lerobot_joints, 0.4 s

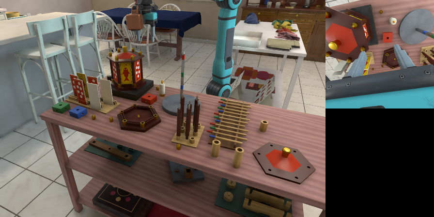R joints 35 -2 91 0 92 -36, 525 -329 1071, 0 0 -100, -2 100 0, 64. Camera 1522 172 1336, -79 -33 -51, -38 93 0
{"j1.pos": 35.3, "j2.pos": -2.4, "j3.pos": 90.8, "j4.pos": 0.0, "j5.pos": 91.7, "j6.pos": -36.4, "grip.pos": 58}

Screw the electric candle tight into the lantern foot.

{"j1.pos": 32.6, "j2.pos": -6.1, "j3.pos": 101.6, "j4.pos": -0.1, "j5.pos": 84.6, "j6.pos": -49.4, "grip.pos": 54}
